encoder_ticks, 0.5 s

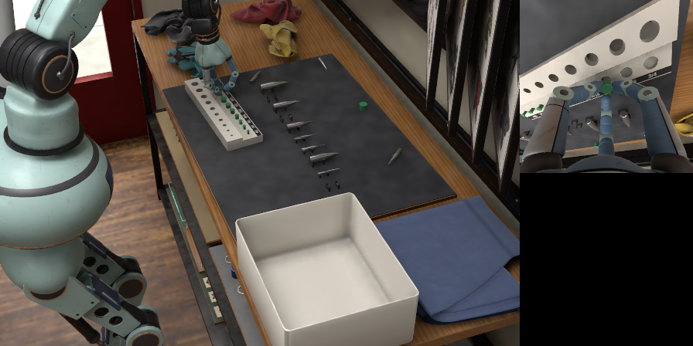R joints -33 42 104 -26 23 18, 426 266 59, 14 -3 -99, 78 63 9, 15, tips 0 -16 146, 14 9 146, -12 7 145. Torso joints 282. Base. Camera -45 -1430 1151, 25 74 -62, 94 -34 -3
1671,2528,3237,1752,2313,2249,15,0,-16,146,14,9,146,-12,7,145,282,0,0,2048

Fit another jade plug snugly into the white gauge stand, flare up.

1676,2539,3234,1752,2300,2247,12,0,-14,145,13,6,145,-12,7,145,282,0,0,2048
